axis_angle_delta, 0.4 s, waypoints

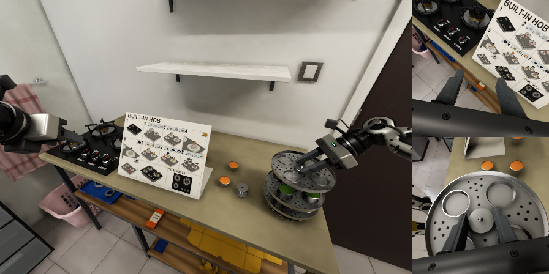R 461 -385 190, 22 67 -71, 95 -30 0, 39. L 507 302 326, 71 1 -71, 0 -100 -1, 53. Base. Camera 129 -13 540, 84 -12 -53, -14 -99 0

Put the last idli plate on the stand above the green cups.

right position: -0.1 0.0 -3.3; gripper: 2.9
left position: 0.0 0.0 0.0
base: 0.0 0.0 0.0
